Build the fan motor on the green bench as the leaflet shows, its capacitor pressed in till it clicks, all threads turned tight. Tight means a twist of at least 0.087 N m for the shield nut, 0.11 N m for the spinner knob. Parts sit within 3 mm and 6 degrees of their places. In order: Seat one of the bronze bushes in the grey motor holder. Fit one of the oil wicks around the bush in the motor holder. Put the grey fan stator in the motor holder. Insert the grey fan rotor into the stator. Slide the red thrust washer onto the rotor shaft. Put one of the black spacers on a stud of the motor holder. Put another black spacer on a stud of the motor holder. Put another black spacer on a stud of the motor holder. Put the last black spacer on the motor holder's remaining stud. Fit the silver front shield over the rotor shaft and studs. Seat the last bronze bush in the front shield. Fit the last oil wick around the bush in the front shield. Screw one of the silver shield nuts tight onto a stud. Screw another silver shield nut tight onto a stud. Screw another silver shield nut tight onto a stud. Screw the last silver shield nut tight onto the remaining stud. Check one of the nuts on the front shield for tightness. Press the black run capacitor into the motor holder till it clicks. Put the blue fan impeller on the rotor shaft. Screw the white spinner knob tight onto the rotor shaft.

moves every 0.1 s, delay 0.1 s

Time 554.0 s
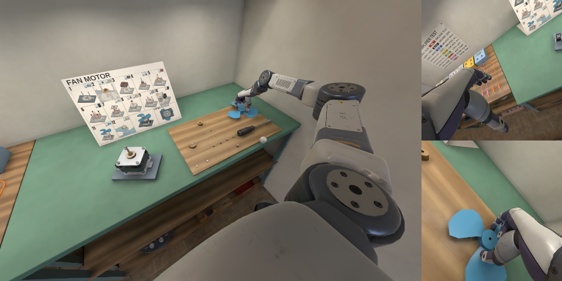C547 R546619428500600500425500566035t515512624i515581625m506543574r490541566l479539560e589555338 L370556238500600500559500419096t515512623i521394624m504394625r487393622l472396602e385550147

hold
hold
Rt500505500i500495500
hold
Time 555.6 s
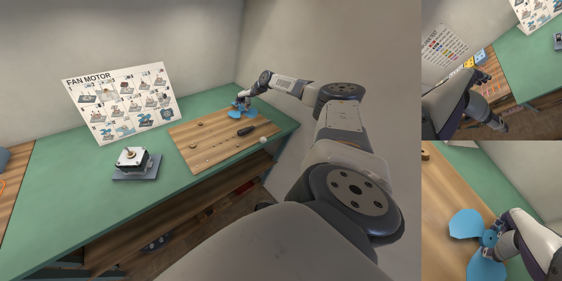C547 R546619428500600500425500567024t516520625i515576625m506543574r490541566l479539560e589555338 L370556238500600500559500419096t515512623i521394624m504394625r487393622l472396602e385550147

R500501501t500516496i501485497m500500497
Rt501517496i502484497m500500497r500500497l501501498
Rt500515497i501486497m500500497l501501498
Rt500513498i501487498m500500497r500500497l501501498
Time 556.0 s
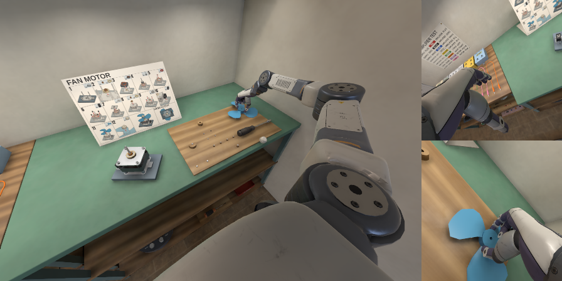C547 R546619428500600500425500566022t516521624i515574625m506544570r490541562l479540557e589555338 L370556238500600500559500419096t515512623i521394624m504394625r487393622l472396602e385550147

Rt500515497i501486497m500500497r500501497l500500498
Rt500517496i502484497m500500497l500500498
Rt500515497i502487498m500500497r500501497l500500498
Rt500513498i502488498m500500497l500501498
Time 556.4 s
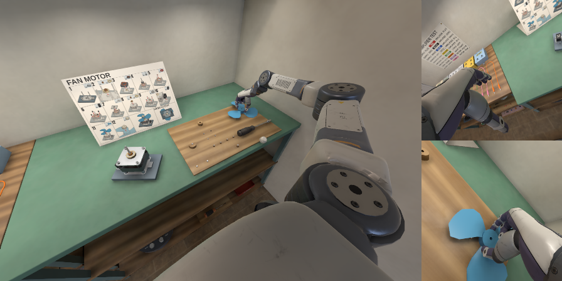C547 R546619428500600500425500566023t516521624i515574625m506544566r490541559l479540554e589555338 L370556238500600500559500419096t515512623i521394624m504394625r487393622l472396602e385550147

Rt500514497i501486497m500501498r500501498l500501498
R500500501t500516497i501484497m500501498
R500499501t501517496m500501499r500501499
R500498500t500512498i502489498m500501499
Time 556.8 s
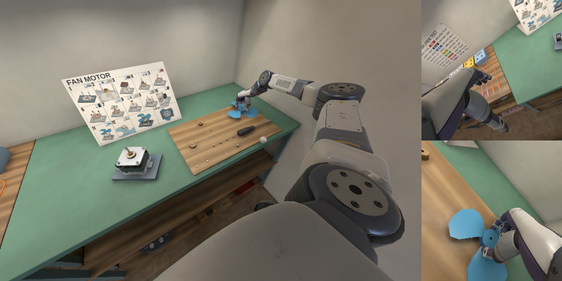C547 R546619428500600500425500566023t516521624i515574625m506544563r490542557l478541551e589555338 L370556238500600500559500419096t515512623i521394624m504394625r487393622l472396602e385550147

R500496500t500507499i502493499
R500492499
R500487500m500500501
R497480498500501500500i500493499
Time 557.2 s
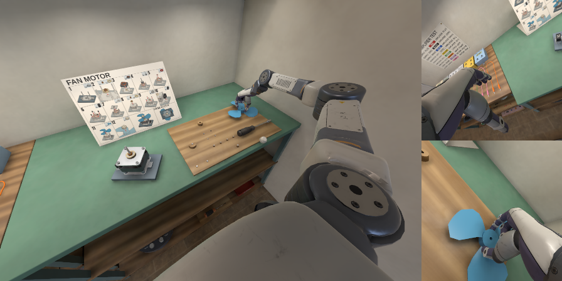C547 R546618428500600500425500566024t515521624i516574625m506545563r490543556l478541551e589554337 L370556238500600500559500419096t515512623i521394624m504394625r487393622l472396602e385550147

R494473496
R484465487500502500500e510487492
R473460478500503500500e512486491
R461461469500504500500t501509499i501492499e513487490
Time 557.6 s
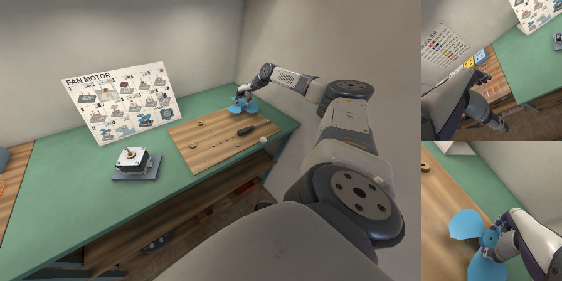C547 R544609426500600500426500567024t515521624i515574625m506545564r490543556l478541551e592552336 L370556238500600500559500419096t515512623i521394624m504394625r487393622l472396602e385550147

R455468464500504500500t501511498i501490498
R451475461499504500500t501512498i501489498m500500499
R449480460499505500500t501514497i501487497
R448482459499505500500t502516497i502485497
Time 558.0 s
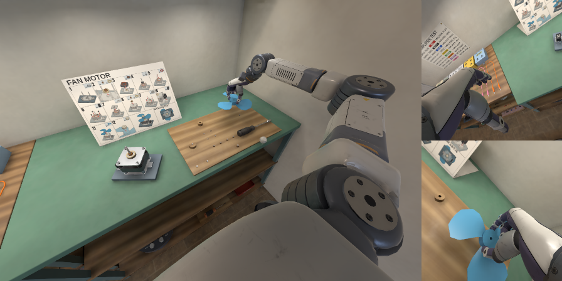C547 R528596413500600500430500571024t515521625i515574625m506545563r490543556l478541551e596548333 L370556238500600500559500419096t515512623i521394624m504394625r487393622l472396602e385550147

R447484458500505500500t502517496i502484497
R447487458500505500500e487491509
R446488458500505500500e482488512
R447489458499505500500e478487514
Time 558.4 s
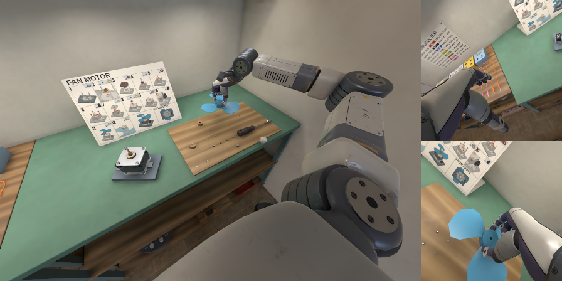C547 R508590398500600500435500576023t516522624i515574625m506545563r490543556l478541551e593546334 L370556238500600500559500419096t515512623i521394624m504394625r487393622l472396602e385550147

R447490458499505500500e472485516
R447490458499505501500e467484517
R447491457499505500500e460483518
R446491457499505500500e457482517
